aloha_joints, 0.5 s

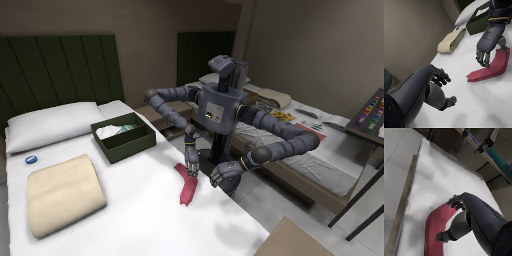R joints 101 15 -111 112 56 -47 66, 443 93 672, 2 2 -100, 65 76 2, 80, tips 15 -1 124, 21 94 126, 4 94 125, -12 95 122, -28 96 106. L joints 113 74 -107 103 118 -51 -29, 530 290 802, 11 -13 -98, -62 76 -17, 40, tips 15 -19 124, 21 -75 125, 4 -74 125, -12 -75 121, -27 -77 109. Torso joints 415. Base. Camera 1055 478 1437, -68 -47 -56, -60 79 7
[1.974, 1.288, -1.867, 1.803, 2.056, -0.883, -0.503, 0.42, 0.015, -0.019, 0.124, 0.021, -0.075, 0.125, 0.004, -0.074, 0.125, -0.012, -0.075, 0.121, -0.027, -0.077, 0.109, 1.765, 0.260, -1.931, 1.962, 0.983, -0.823, 1.150, 0.83, 0.015, -0.001, 0.124, 0.021, 0.094, 0.126, 0.004, 0.094, 0.125, -0.012, 0.095, 0.122, -0.028, 0.096, 0.106, 0.415, 0.000, 0.000, 0.000]

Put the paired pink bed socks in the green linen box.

[1.985, 1.286, -1.876, 1.801, 2.061, -0.885, -0.503, 0.42, 0.015, -0.019, 0.124, 0.020, -0.075, 0.125, 0.004, -0.075, 0.125, -0.012, -0.075, 0.121, -0.027, -0.077, 0.109, 1.681, 0.227, -1.979, 1.936, 0.847, -0.818, 1.230, 0.83, 0.015, -0.001, 0.124, 0.021, 0.094, 0.126, 0.004, 0.094, 0.125, -0.012, 0.094, 0.122, -0.028, 0.095, 0.107, 0.413, 0.000, 0.000, 0.000]
